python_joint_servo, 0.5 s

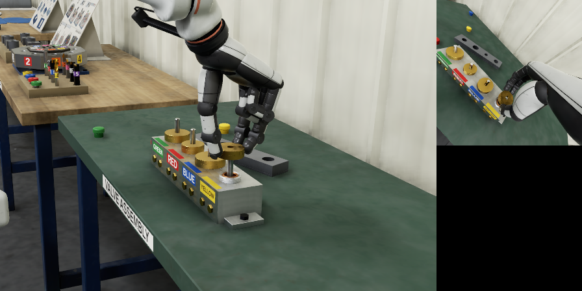R joints 76 28 70 12 86 -105, 342 -586 974, 0 1 -100, 100 -8 0, 39, tips 22 34 177, 34 94 178, 9 95 178, -15 61 79, -31 60 72. Torso joints 378. Base. Camera -371 -1202 1275, 71 64 -31, 68 -73 3
arm.servo_j([1.328, 0.496, 1.230, 0.212, 1.493, -1.833])
arm.gripper.move(0.039)
arm.move_thumb(0.022, 0.034, 0.177)
arm.move_index(0.034, 0.094, 0.178)
arm.move_middle(0.009, 0.095, 0.178)
arm.move_ring(-0.015, 0.061, 0.079)
arm.move_little(-0.031, 0.060, 0.072)
torso.move(0.378)
base.move(0.000, 0.000, 0.000)

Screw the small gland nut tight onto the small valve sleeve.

arm.servo_j([1.328, 0.501, 1.234, 0.216, 1.482, -1.834])
arm.gripper.move(0.025)
arm.move_thumb(0.024, 0.050, 0.174)
arm.move_index(0.033, 0.088, 0.177)
arm.move_middle(0.009, 0.086, 0.175)
arm.move_little(-0.030, 0.059, 0.072)
